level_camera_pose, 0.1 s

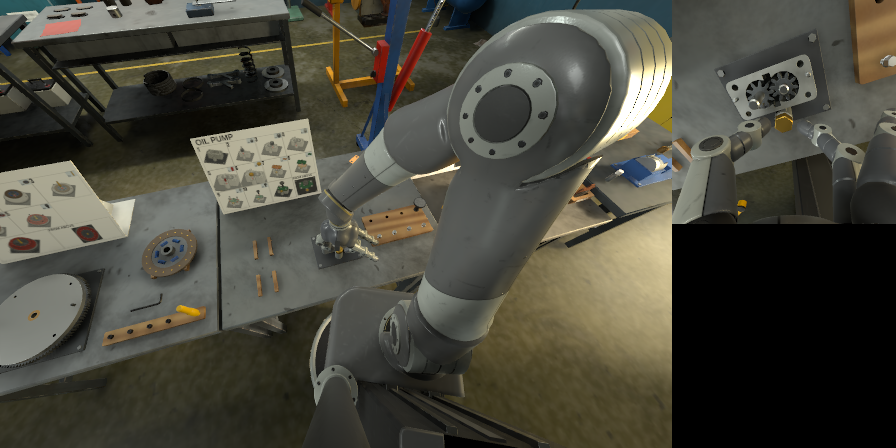R 11 713 316, 0 100 -1, 99 0 -11, 35, tips 0 -30 176, 30 124 158, 0 28 178, -30 124 157. Base. Head 8 60. Camera 791, 0 87 50, 100 0 0
R503678329500600499599500489035t500500500i500500500m500500500r500500500 B500500500 E500500

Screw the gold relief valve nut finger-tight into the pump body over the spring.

R503678330500600500599500484035i500502499m500501500
